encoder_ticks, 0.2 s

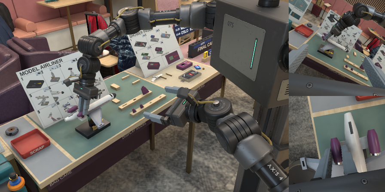R joints 85 34 -100 73 -58 -3 -83, 673 -278 151, 28 17 -95, 53 -85 1, 19. L joints 35 42 -42 142 -34 -32 -88, 439 54 346, 51 -84 -19, -78 -55 30, 110. Torso joints 880. Base. Camera 667 704 787, -23 -82 -52, -96 29 -3
3020,2433,909,2873,1389,2019,1099,19,2443,2528,1572,3668,1659,1682,1045,110,880,0,0,2048

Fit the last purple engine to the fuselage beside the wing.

3016,2431,908,2870,1393,2018,1097,0,2443,2528,1572,3668,1659,1681,1045,110,880,0,0,2048
